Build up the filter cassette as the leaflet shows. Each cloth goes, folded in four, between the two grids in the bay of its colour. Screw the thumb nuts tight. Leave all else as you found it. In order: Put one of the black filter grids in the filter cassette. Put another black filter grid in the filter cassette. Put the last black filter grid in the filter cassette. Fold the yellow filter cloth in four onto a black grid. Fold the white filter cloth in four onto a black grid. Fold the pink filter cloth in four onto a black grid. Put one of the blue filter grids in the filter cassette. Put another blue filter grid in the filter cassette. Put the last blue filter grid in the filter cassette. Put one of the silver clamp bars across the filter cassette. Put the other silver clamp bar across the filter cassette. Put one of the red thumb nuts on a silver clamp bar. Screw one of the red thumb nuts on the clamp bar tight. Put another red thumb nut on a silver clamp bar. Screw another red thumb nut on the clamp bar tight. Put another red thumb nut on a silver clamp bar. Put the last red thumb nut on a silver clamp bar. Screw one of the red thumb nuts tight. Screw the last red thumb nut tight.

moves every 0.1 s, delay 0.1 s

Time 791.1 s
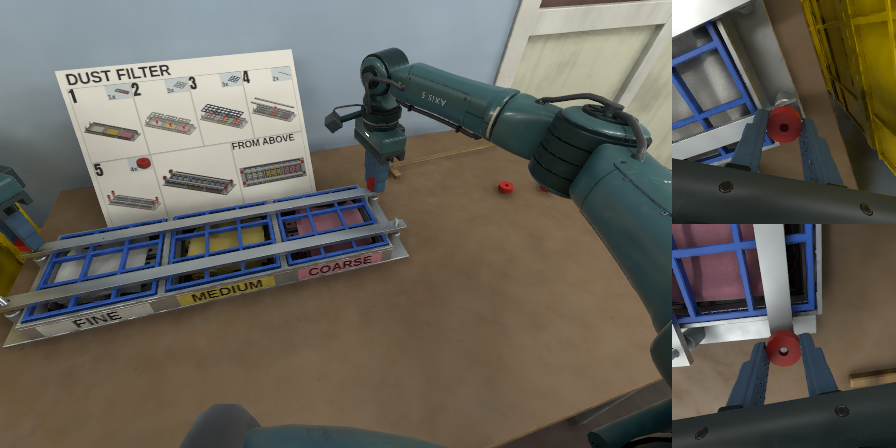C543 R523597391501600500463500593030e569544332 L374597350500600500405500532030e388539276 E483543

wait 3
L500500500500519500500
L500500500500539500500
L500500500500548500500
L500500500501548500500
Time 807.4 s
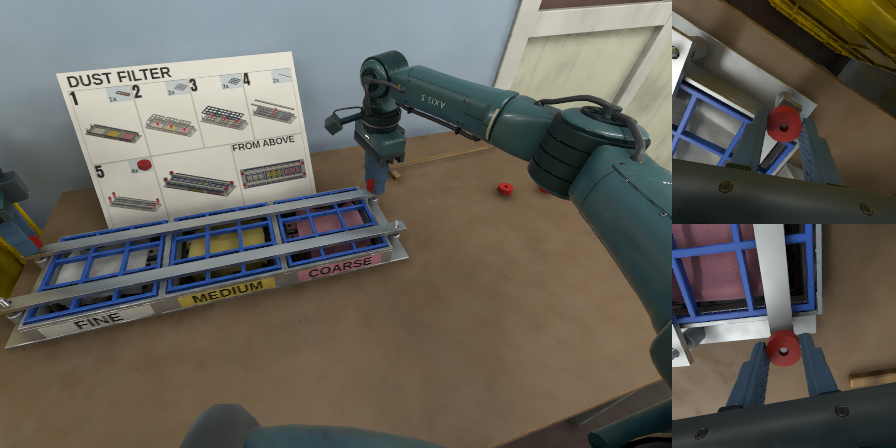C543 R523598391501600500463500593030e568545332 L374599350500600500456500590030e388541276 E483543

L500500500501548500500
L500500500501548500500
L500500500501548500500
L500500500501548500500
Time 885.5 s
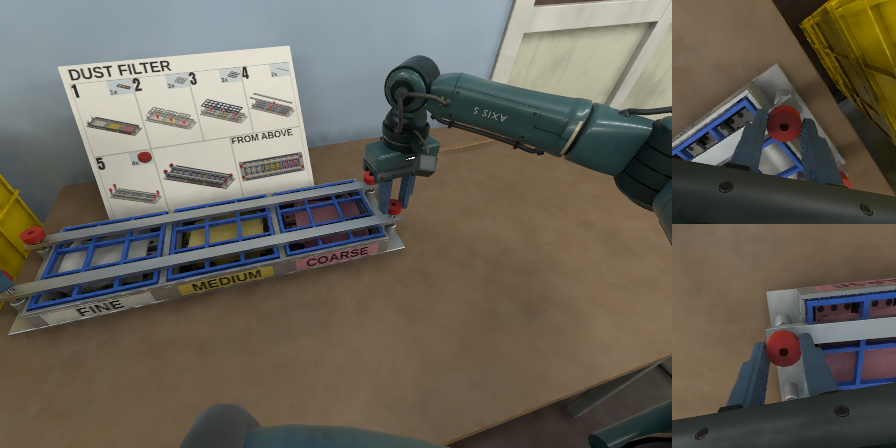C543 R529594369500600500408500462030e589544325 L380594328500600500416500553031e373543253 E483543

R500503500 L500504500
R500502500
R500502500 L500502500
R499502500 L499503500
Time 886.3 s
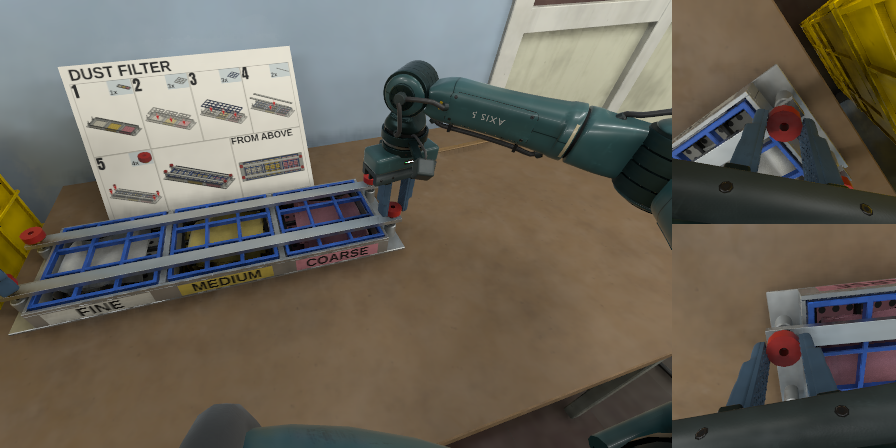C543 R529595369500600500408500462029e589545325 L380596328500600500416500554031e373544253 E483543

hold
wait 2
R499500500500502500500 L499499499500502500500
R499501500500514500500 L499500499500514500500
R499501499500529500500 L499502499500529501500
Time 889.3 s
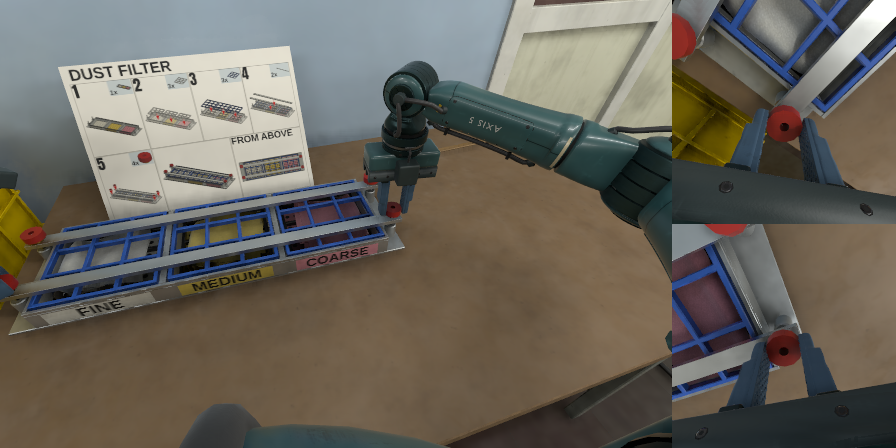C543 R529595369500600500600500499029e588550325 L380597328500600500557500418031e373544253 E483543

R499502501500541500500 L499503500500541500500
R499502501500540501500 L499503500500541500500
R499502501500540500500 L499503500500541500500
R499502501500540500500 L500503500500540500500
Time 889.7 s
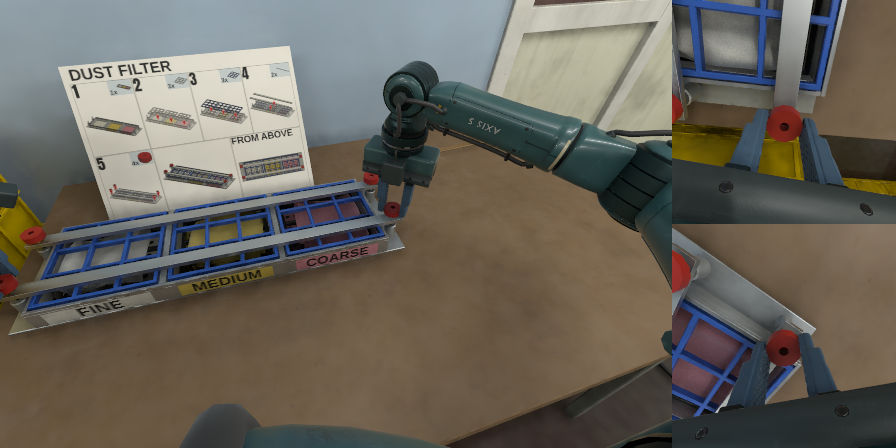C543 R529595369500600500583500444029e588551324 L380597328500600500502500400031e373544253 E483543

R500502501500540500500 L500503500500540500500
R500502501500541500500 L500503500500541500500
R500502501500541500500 L500503500500541500500
R500502500500540500500 L500503500501541500500
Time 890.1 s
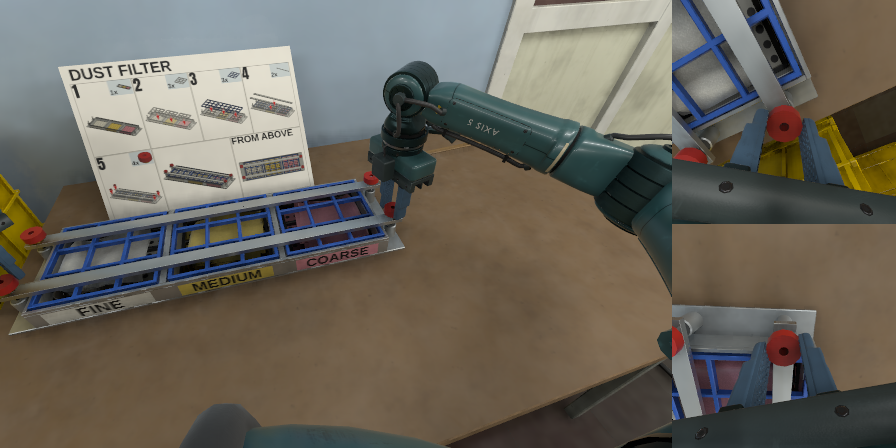C543 R529595369500600500538500408029e588552324 L380597328500600500447500415031e373544253 E483543

R500502500500540500500 L500502500501541500500
R500502500500539500500 L500503500500539500500
R500503500500526500500 L499503499500526500500
R500502500500511500500 L499502499500511500500
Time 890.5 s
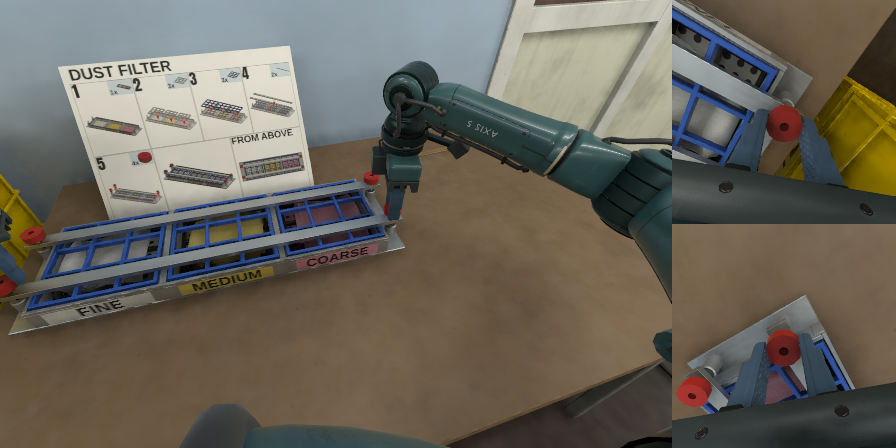C543 R529595369500600500489500401029e587553324 L380597328500600500412500452031e373544253 E483543

hold
L499503499
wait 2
R500502500500500500513 L499502499500500500511
R500501500 L499500499
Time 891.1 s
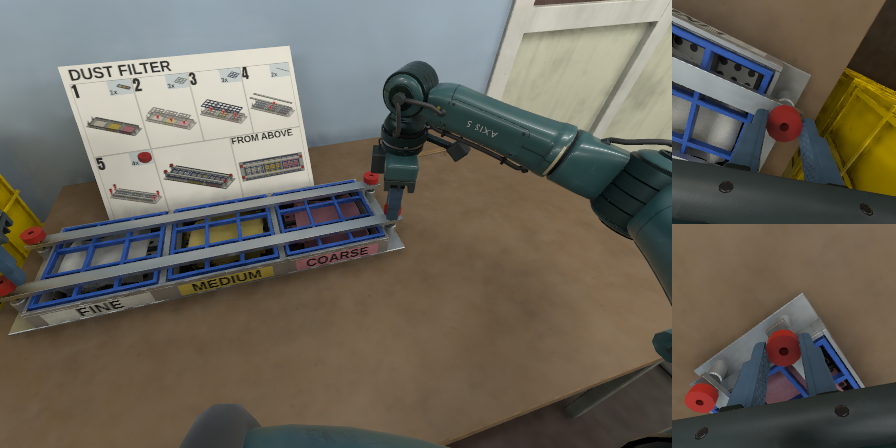C543 R529596369500600500486500401031e587553324 L380597328500600500411500454034e373544253 E483543

hold
hold
hold
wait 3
R500500500500477500500 L501500500499478500500
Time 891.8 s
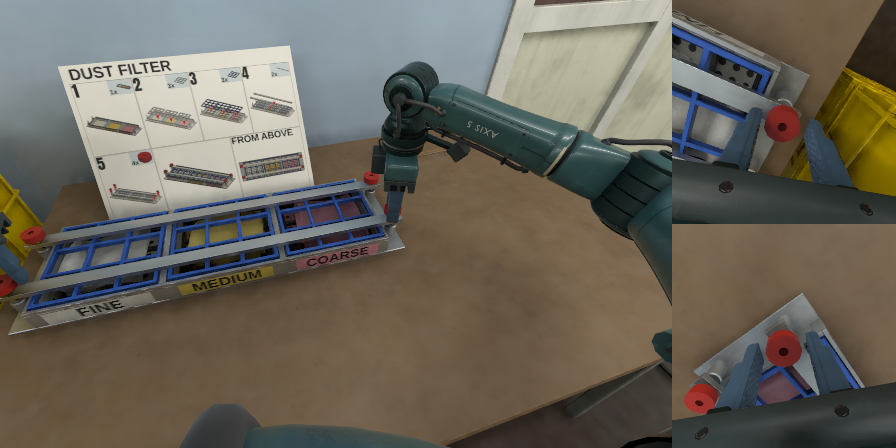C543 R529596369500600500487500401042e587553324 L380597328500600500411500454042e373544253 E483543

R500500500500454500500 L501500500499455500500
R500500500500444500500 L500500500500445500500
R500500500500444500500 L500500500500444500500
R500500500500444500500 L500501499500444500500
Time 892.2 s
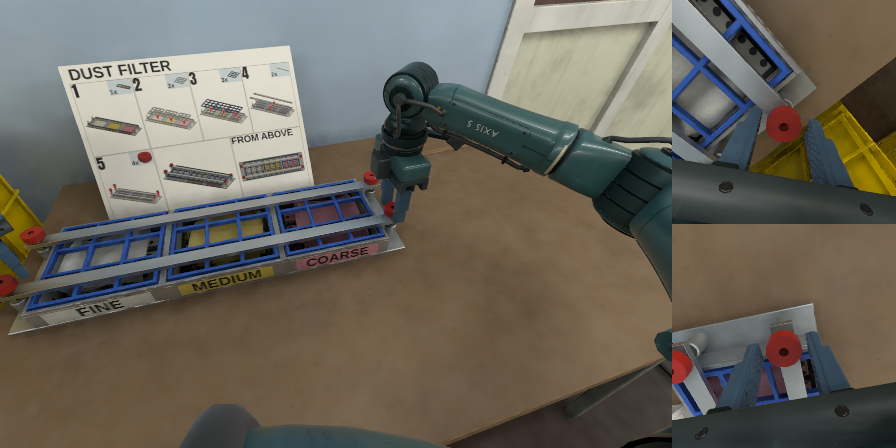C543 R529596369500600500547500412042e588552324 L380597328500600500454500411042e373544253 E483543

R501500500500444500500 L501501500500444500500
R501500500500444500500 L500500500500445500500
R500500500500444501500 L500500500500445500500
R500500500500443501500 L500500500500444500500
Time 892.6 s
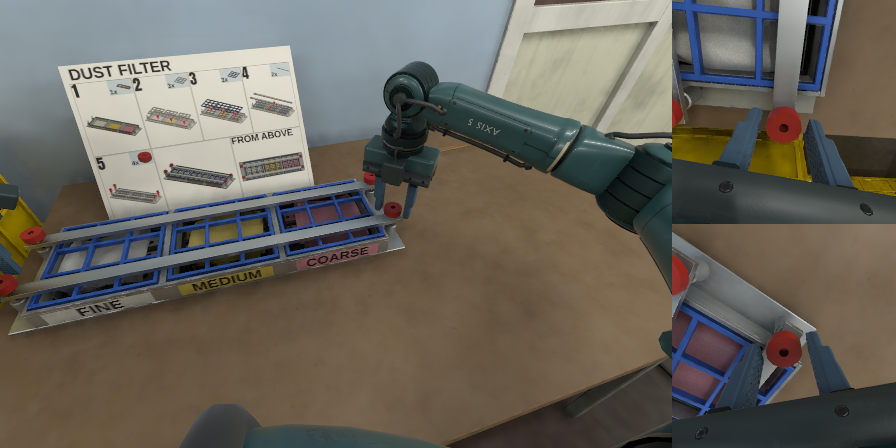C543 R529596369500600500596500474042e588551324 L380597328500600500532500405042e374545253 E483543

R500500500501444500500 L500500500500444500500
R500500500501444500500 L500500500500445500500e500499500
R500500500500444500500 L500500500500445500500
R500500500500444500500 L500500500500444500500
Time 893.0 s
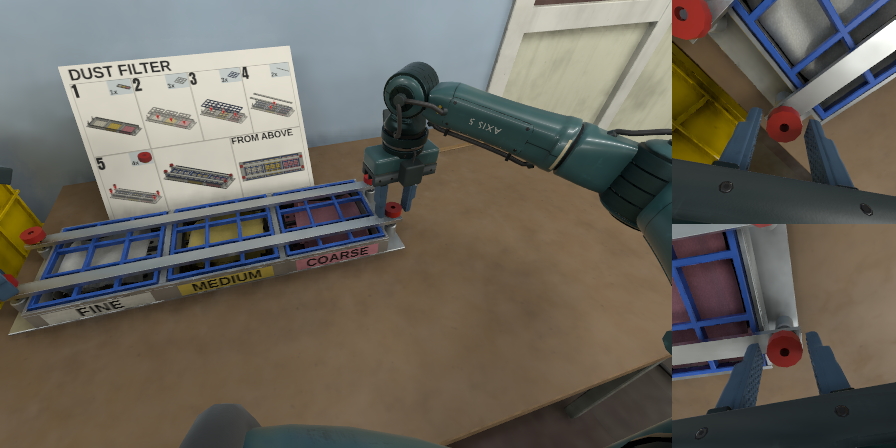C543 R529596369500600500585500552042e588550324 L380597328500600500591500458042e374546253 E483543

R500500500500443500500 L500501499500444500500
R500500500500443500500 L500500500500444500500
R500500500500444500500 L500500500500444500500
R500500500500444500500 L500500500500445500500
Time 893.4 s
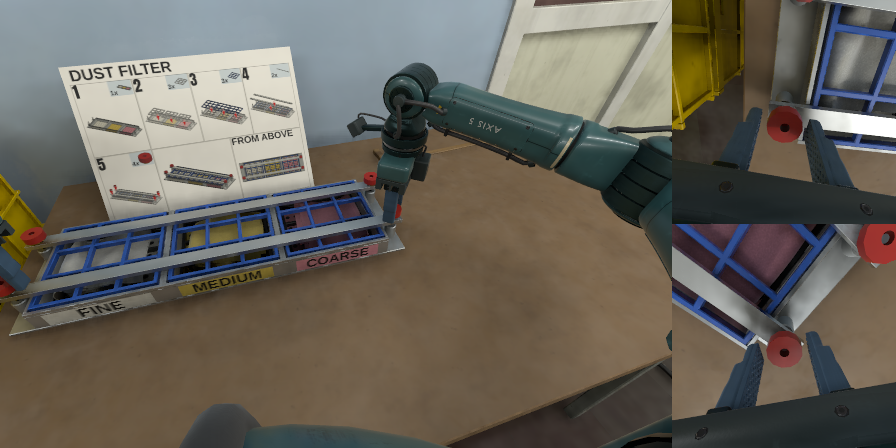C543 R529596369500600500530500596042e588549324 L380597327500600500596500527042e374547253 E483543

R500500500500444500500 L500500500500445500500e500499501
R500500500500444500500 L500500500500444500500
R500500500500444501500 L500500500500444500500
R500500500500443501500 L500500500500444500500
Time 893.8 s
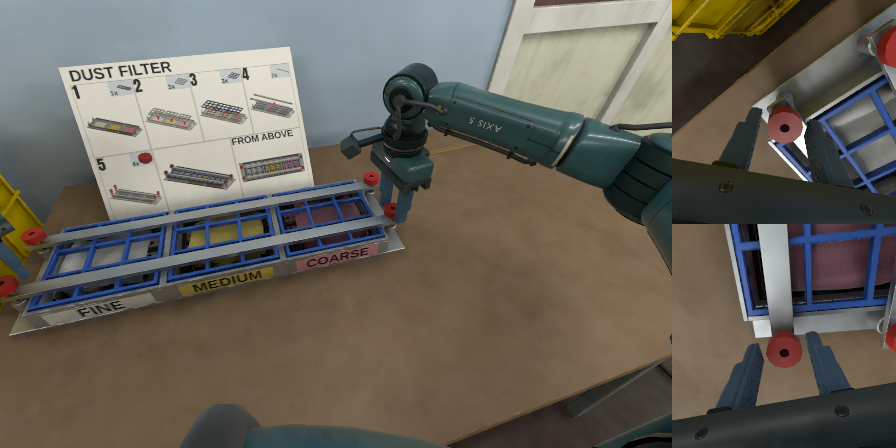C543 R529596369500600500443500582042e589548324 L380597327500600500538500593042e374547252 E483543

R500500500500443500500 L500500500499445500500
R500500500500444500500 L500500500499445499500
R500500500500444500500 L500500500500444499500
R500500500500444500500 L500500500500444500500
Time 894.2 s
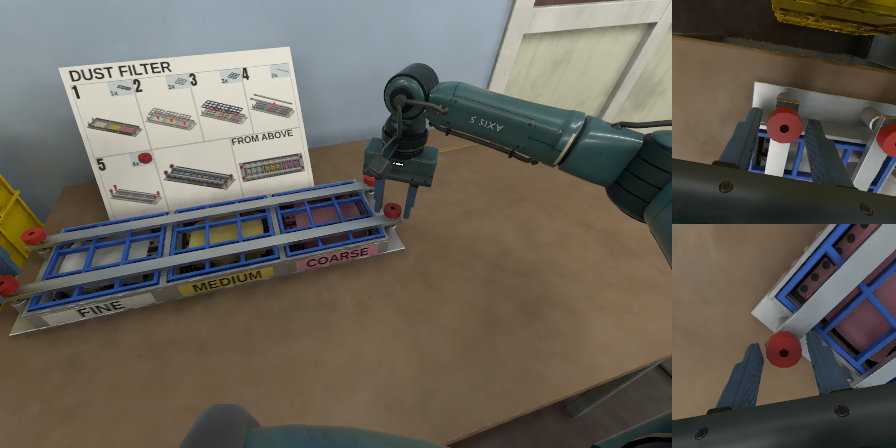C543 R529596369500600500401500514042e589548324 L380597327500600500459500591042e374548253 E483543

R500500500501447500500 L500500500500448500500e500500501
R500500500500466500500 L500500500500467500500
R500500500500487500500 L500500500500487500500
hold
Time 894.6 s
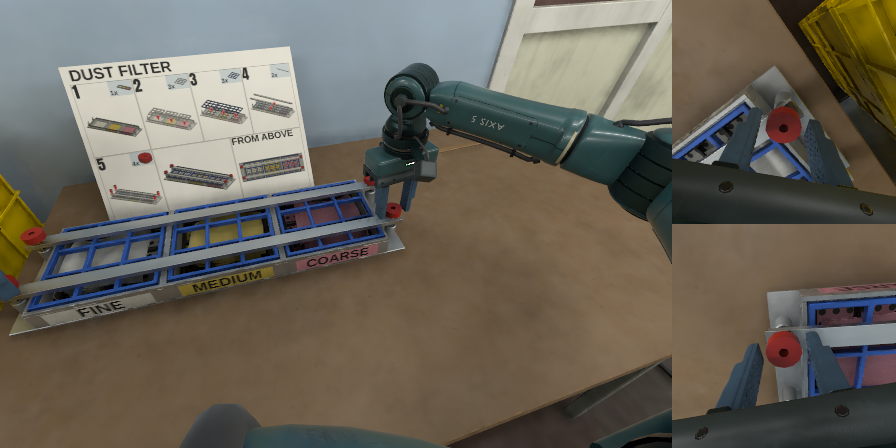C543 R529596369500600500411500455042e589547324 L380597328500600500415500552042e374548253 E483543

hold
R500500500500500500476 L500500500500500500476
hold
hold
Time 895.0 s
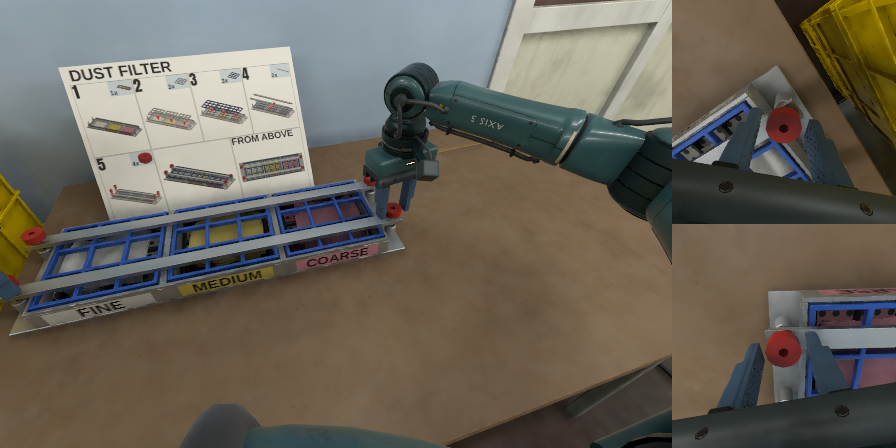C543 R529596369500600500411500455032e589547324 L380597328500600500414500552038e374548253 E483543

hold
hold
hold
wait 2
R500500500500520500500 L500500500500520500500
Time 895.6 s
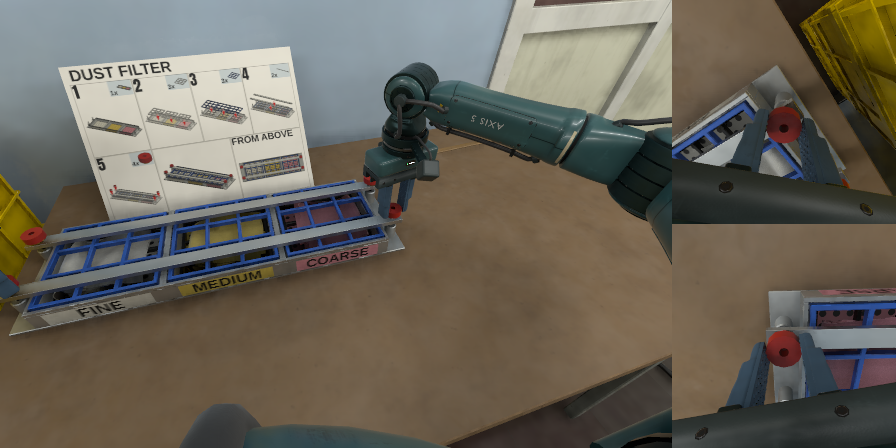C543 R529596369500600500411500455030e589547324 L380597328500600500415500552030e374548253 E483543

R500500500500539500500 L500500500500539500500
R500500500500548500500 L500500500500548500500
R500500500500548500500 L500500500500548500500
R500500500500548500500 L500500500500548500500
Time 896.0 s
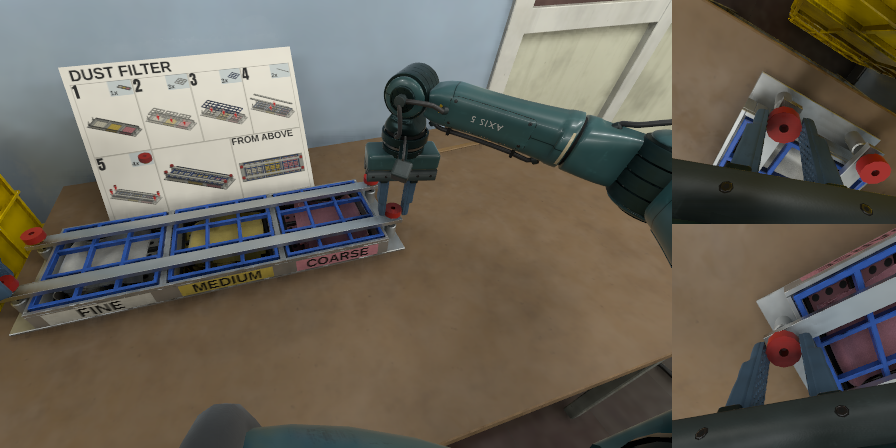C543 R529596369500600500401500515030e589548324 L380597328500600500461500592030e374548253 E483543

R500500500500548500500 L500500500500548500500
R500500500499548500500e499499501 L500500500500548500500
R500500500499548500500 L500500500500548500500e499496498
R500500500500548500500 L500500500501548500500
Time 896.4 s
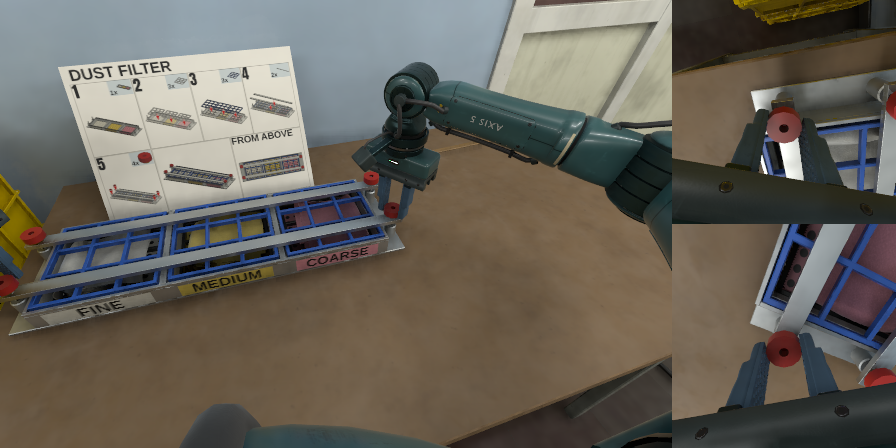C543 R529596369500600500434500575030e589548324 L380597328500600500529500596030e374547253 E483543

R500500500500548500500 L500500500501548500500
R500500500500549500500 L500500499500548500500
R500500500500549500500 L500500499500548500500
R500500500499548500500 L500500500500549500500
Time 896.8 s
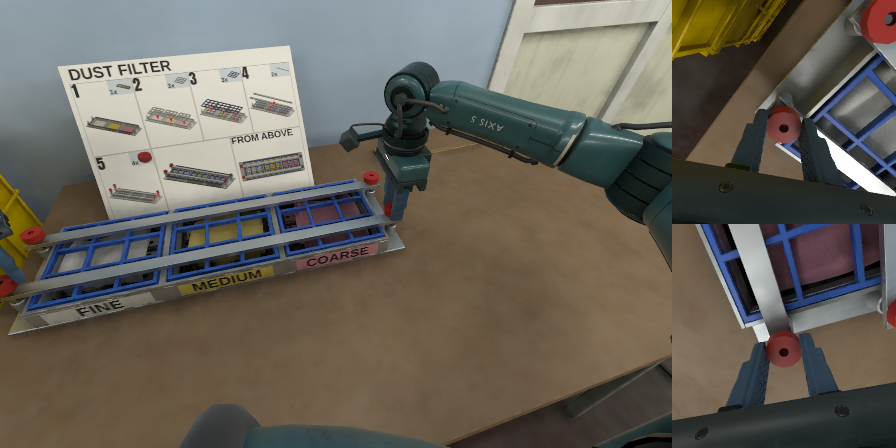C543 R529596369500600500498500600030e589549324 L380597328500600500583500555030e374546253 E483543

R500500500499548500500 L500500499500549500500
R500500500500548500500 L500500499500548500500
R500500500500548500500 L500500499500548500500
R500500500500548500500 L500500499500548500500
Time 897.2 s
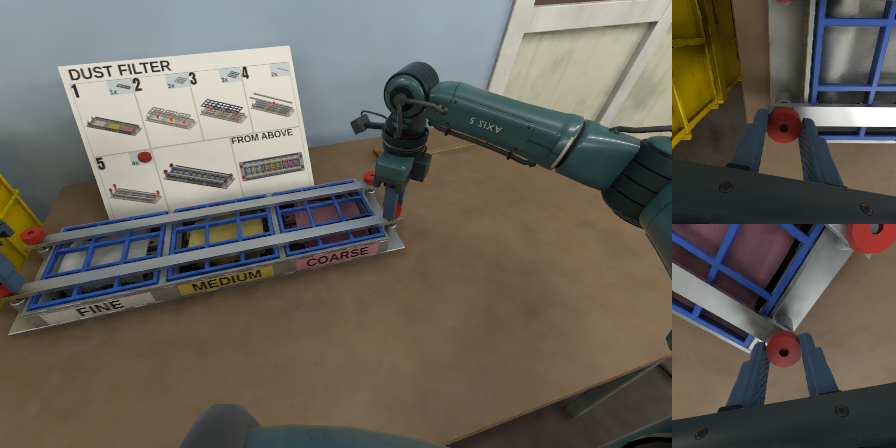C543 R529596369500600500562500578030e589550324 L380597328500600500599500488030e374546253 E483543

R500500500500548500500 L500500499500548500500
R500500500500548500500 L500500499500548500500
R500500500500548500500 L500500499500548500500
R500500500500549500500 L500500499500548500500
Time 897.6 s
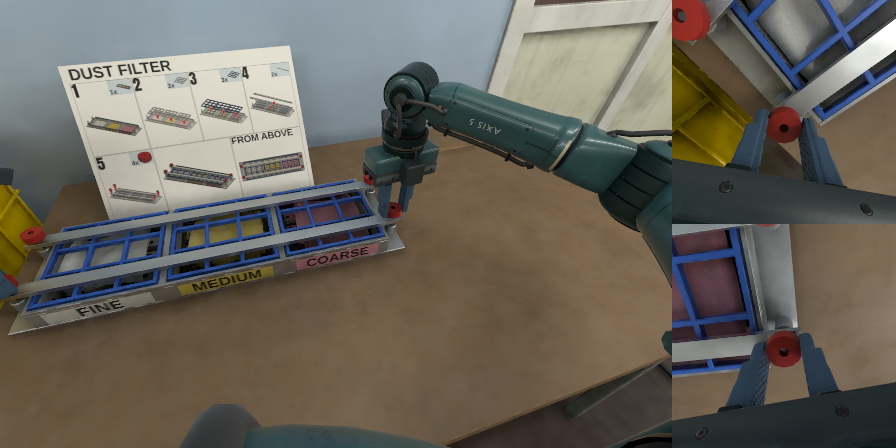C543 R529596369500600500598500520030e588551324 L380597328500600500569501427030e373546253 E483543

R500500500500549500500e500499500 L500500499500548500500e499496500
R500500500500548500500 L500500500500548500500
R500500500500548500500 L500500500500548500500
R500500500500548500500 L500500500500548500500
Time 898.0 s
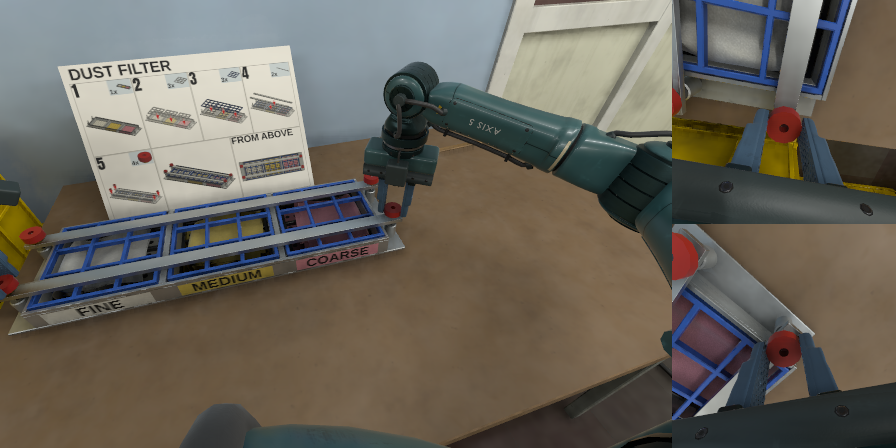C543 R529596369500600500588500452030e588551324 L380597328500600500506500400030e373545253 E483543

R500500500500548500500 L500500499500549500500
R500500500500548500500 L500500499500549500500
R500500500500548500500 L500500500500548500500
R500500500500548500500 L500500500500548500500
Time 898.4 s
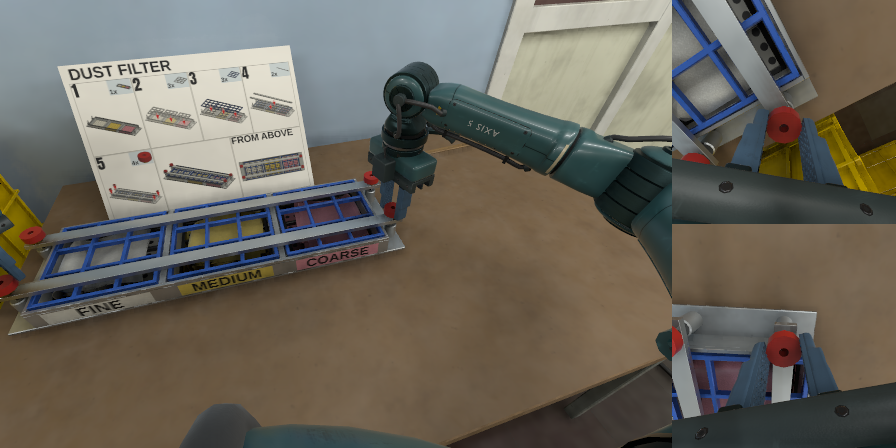C543 R529596369500600500537500407030e588553324 L380597328500600500440500420030e373544253 E483543

R500500500500545500500 L500500500500545500500
R500500500500529500500 L500500500500529500500
R500500500500511501500
hold
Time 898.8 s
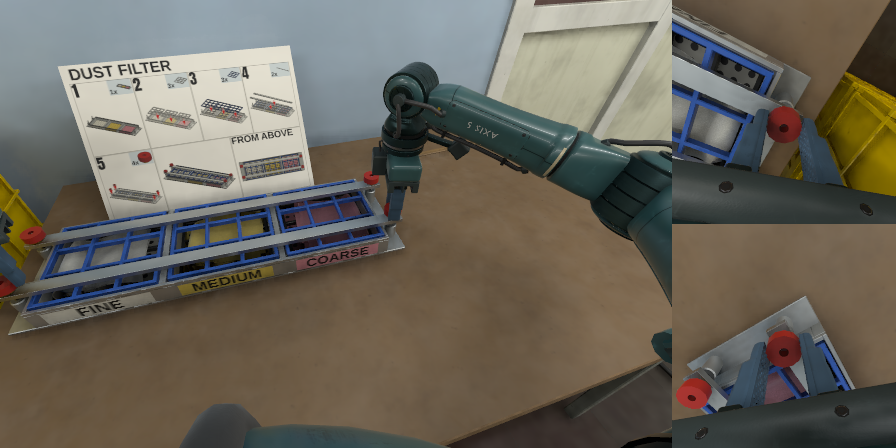C543 R529596369500600500494500400030e588554324 L380597328500600500412500452030e374544253 E483543

R500500500500500500500
hold
hold
R500500500500500500512 L500500500501500500512
hold
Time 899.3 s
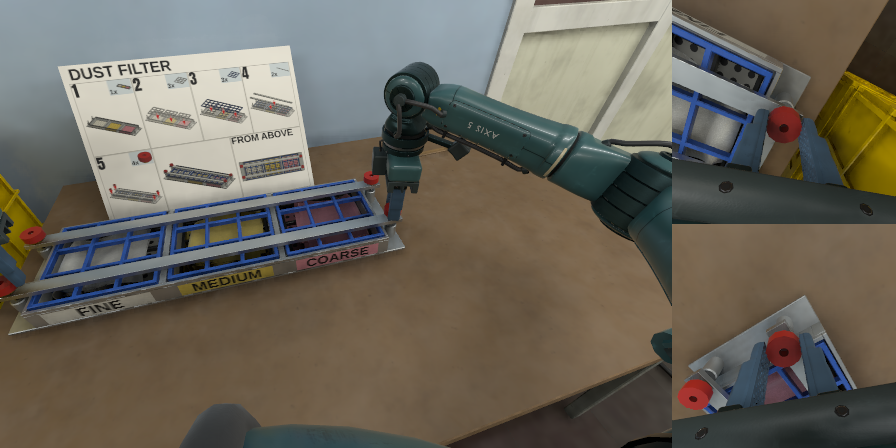C543 R529596369500600500494500400036e588554324 L380597328500600500412500452034e373544253 E483543

L500500499500500500500
L500500500
hold
hold
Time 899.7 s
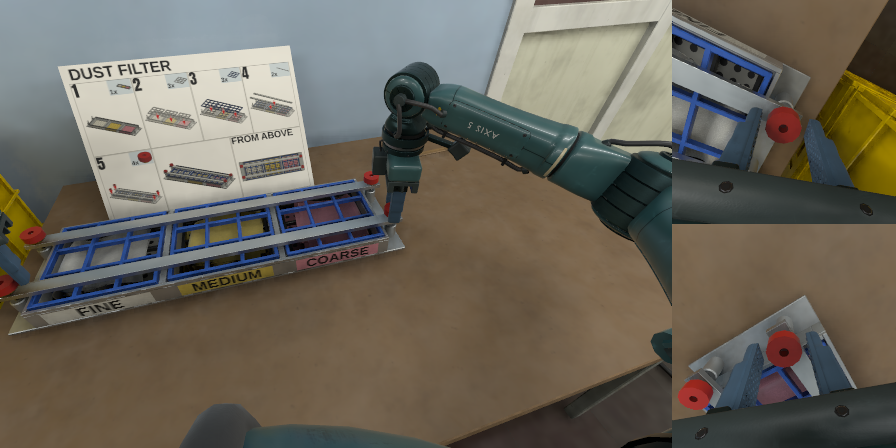C543 R529596369500600500494500400042e588554324 L380597328500600500412500452042e373544253 E483543

hold
R500500500500478500500 L500500500500478500500
R500500500500455500500 L500500500500455500500
R500500500500445500500 L500500500500445500500e500499501
R500500500500445500500 L500500500500445500500
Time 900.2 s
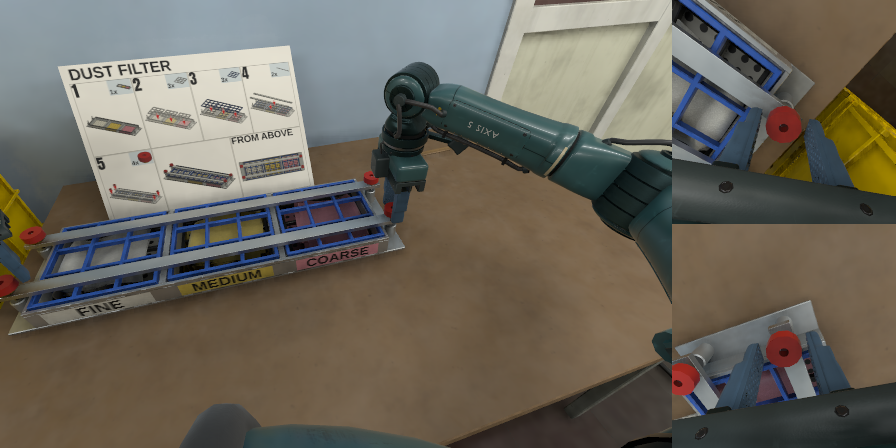C543 R529596369500600500535500406042e588553324 L380597328500600500439500421042e373545253 E483543

R500500500500445500500 L500500500500445500500
R500500500500444500500 L500501499500444500500
R500500500500444500500 L500500500500444500500
R500500500500445500500 L500499500500445500500
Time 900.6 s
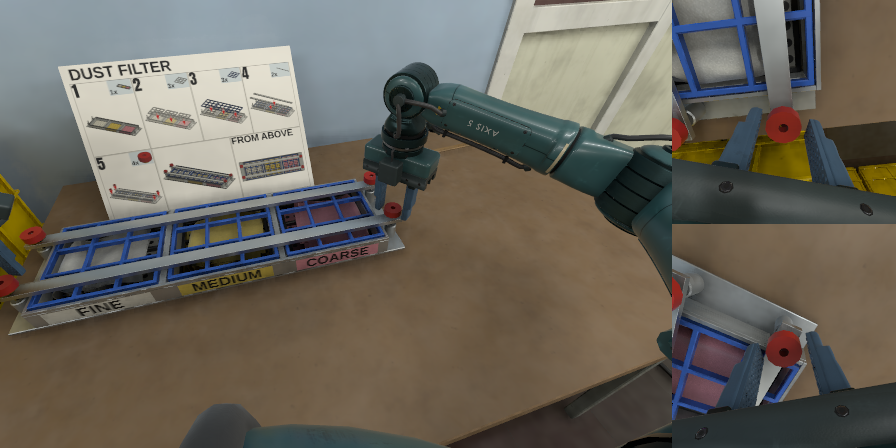C543 R529596369500600500592500460042e588552324 L380597327500600500514500401042e373545253 E483543

R500500500500445500500 L500500500500445500500
R500500500500444501500 L500500500500444500500
R500500500500444501500 L500500500500444500500e500499501
R500500500501445500500 L500500500500445500500
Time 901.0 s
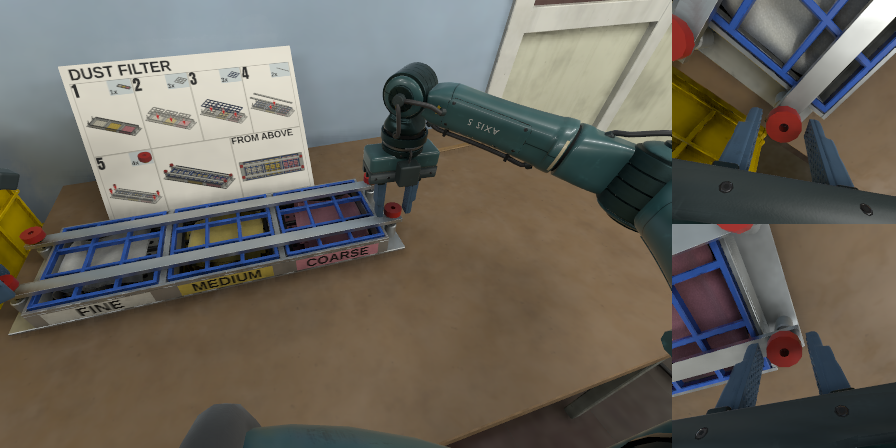C543 R529596369500600499592500538042e588551324 L380597327500600500581500442042e374546253 E483543

R500500500501445500500 L499500500500445500500
R500500500500444500500 L500500500500444500500
R500500500500444500500 L500500500500444500500
R500500500500445500500 L500500500500445500500
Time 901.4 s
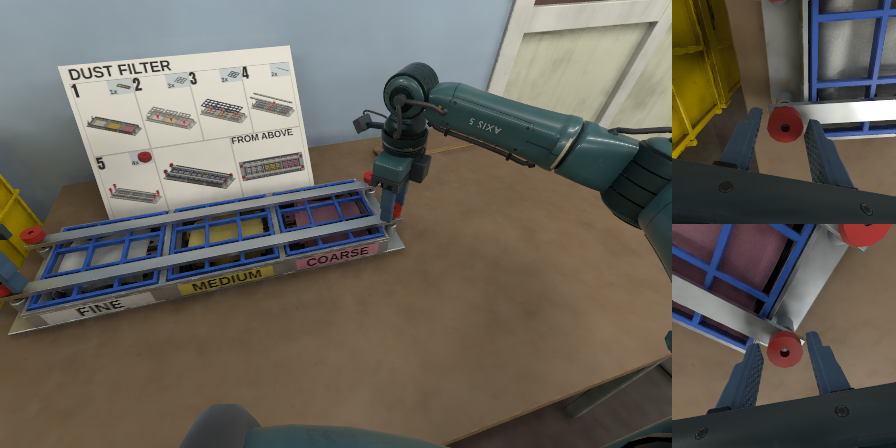C543 R529596369500600500536500593042e588549324 L380597328500600500598500518042e374546253 E483543

R500500500500445500500 L500500500500445500500
R500500500500444500500 L500500500500444500500
R500500500500444500500 L500500500500444500500e500498501
R500500500500445500500 L500500500500445500500
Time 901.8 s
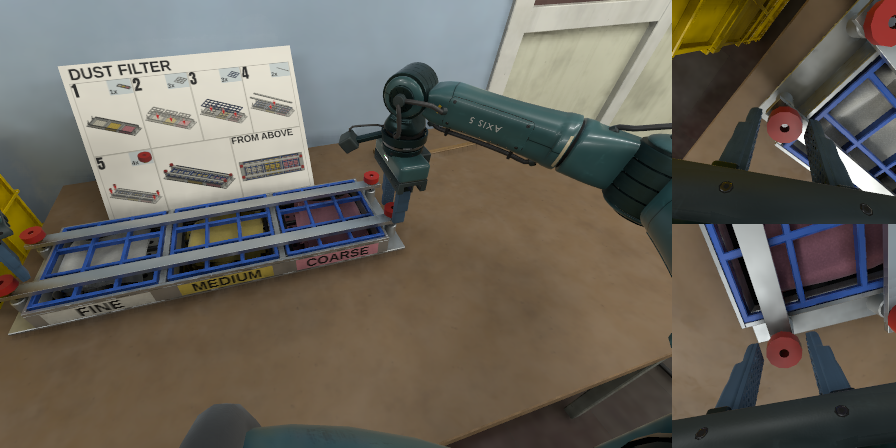C543 R529596369500600500458500591042e589548324 L380597327500600500555500583042e374547253 E483543

R500500500500445500500 L500500500500444500500
R500500500500444500500 L500500500500444499500
R500500500500444500500 L500500500500445500500
R500500500500444500500 L500500500500445500500
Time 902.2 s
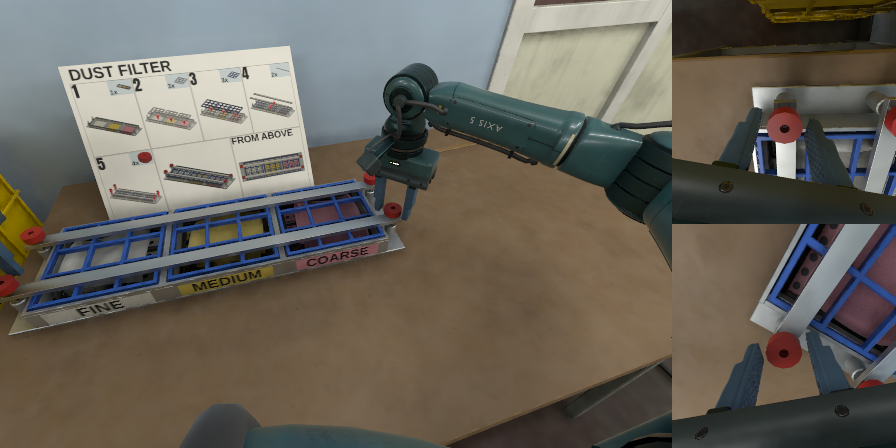C543 R529596369500600500405500533042e589548324 L380597328500600500478500598042e374547253 E483543

R500500500500445500500 L500500500500444500500
R500499500500449500500 L500500500500448500500
R500500500500467500500 L500500500500467500500
R500500500500487500500
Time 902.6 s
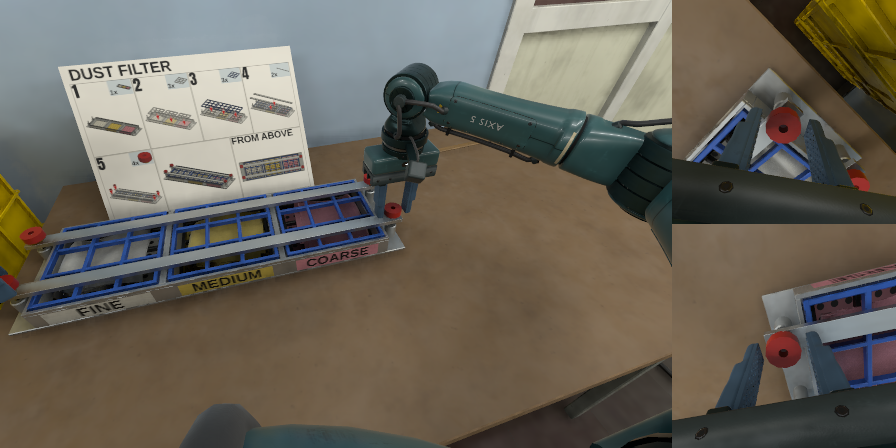C543 R529596369500600500409500459042e589547324 L380597328499600500417499556042e374548253 E483543

L500500500500498499500
hold
hold
R500500500500500500476 L500500500500500500476
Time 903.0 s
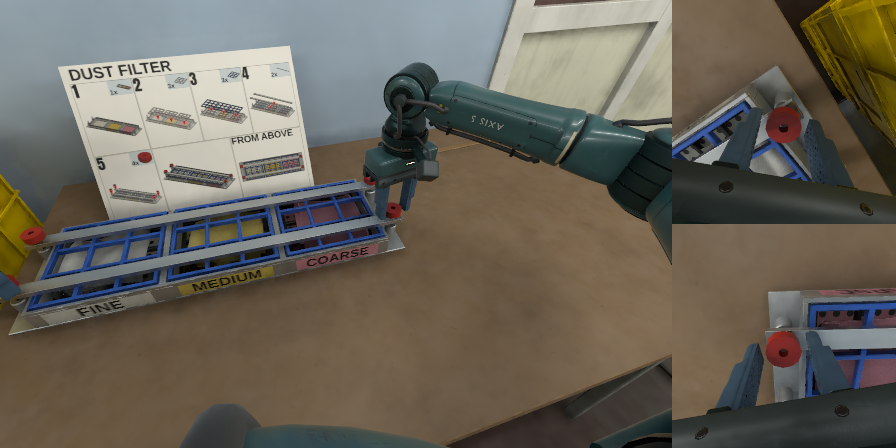C543 R529596369500600500411500455042e589547324 L380597328500600500415500552042e374548253 E483543

hold
hold
hold
hold
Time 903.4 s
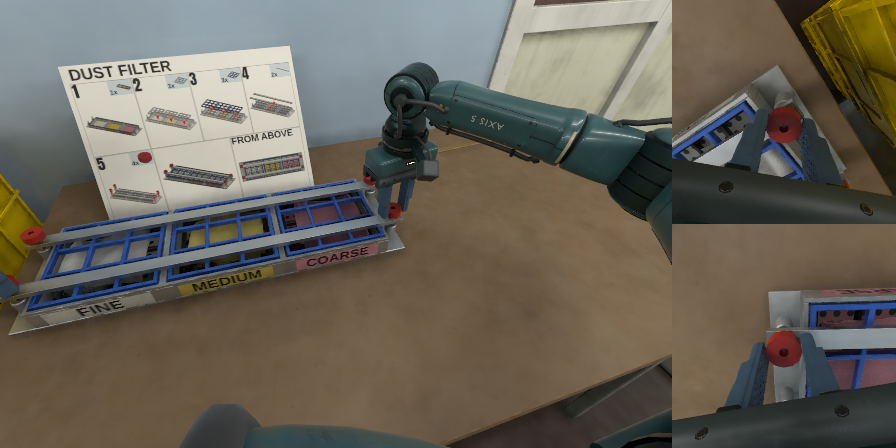C543 R529596369500600500411500455031e589547324 L380597328500600500415500552030e374548253 E483543

hold
R500500500500519500500 L500500500500520501500
R500500500500539500500e499498501 L500500500500539501500
R500500500500548500500 L500500500500548500500
R500500500500548500500 L500500500500548500500
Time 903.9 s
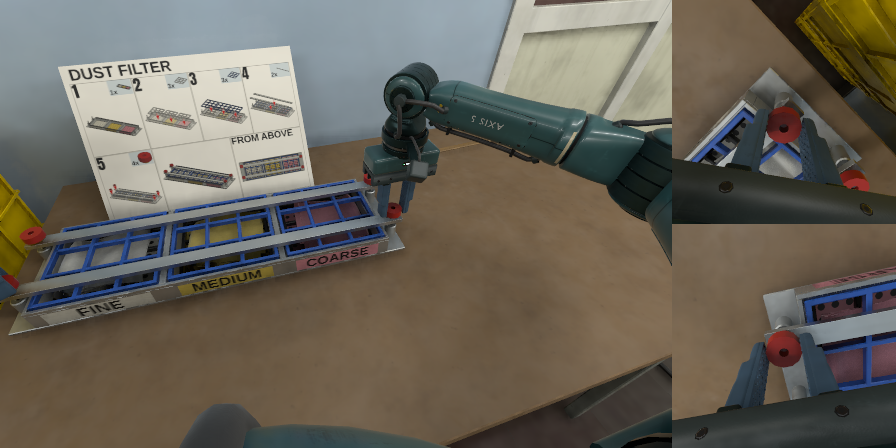C543 R529596369500600500401500489031e589547324 L380597328500600500438500579030e374548253 E483543

R500500500500548500500 L500500500500548500500
R500500500500548500500 L500500500500548500500
R500500500500548500500 L500500500500548500500e499495498
R500500500500548500500 L500500500500548500500
